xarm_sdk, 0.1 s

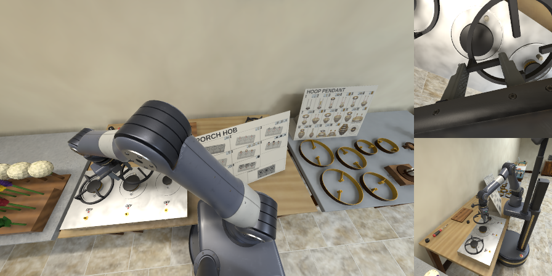R 278 490 206, -2 -1 -100, 71 -71 -1, 50. Base. Camera 14 149 778, 59 -5 -81, -9 -100 0
arm.set_servo_cartesian([278.0, 489.6, 206.0, -179.3, 1.3, 45.0])
arm.set_gripper_position(383)
base.move(0.0, 0.0, 0.0)

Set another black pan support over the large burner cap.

arm.set_servo_cartesian([247.8, 531.9, 184.2, -179.7, 0.4, 45.2])
arm.set_gripper_position(308)
base.move(-0.2, 0.0, 0.0)
